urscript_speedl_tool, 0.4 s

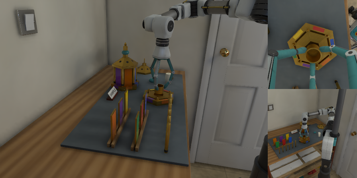R 132 362 913, 0 100 1, 57 1 -82, 39, tips 0 -24 198, 23 14 199, -23 14 199. Base. Camera 441, 1 38 92, 100 -2 0

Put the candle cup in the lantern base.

speedl(in_tool([0.000, 0.000, 0.004, 0.00, 0.00, 0.00]), a=5)
rq_move(220)
set_thumb([0.000, 0.000, 0.000])
set_index([0.000, 0.000, 0.000])
set_middle([0.000, 0.000, 0.000])
set_base([0.000, 0.000, 0.000])
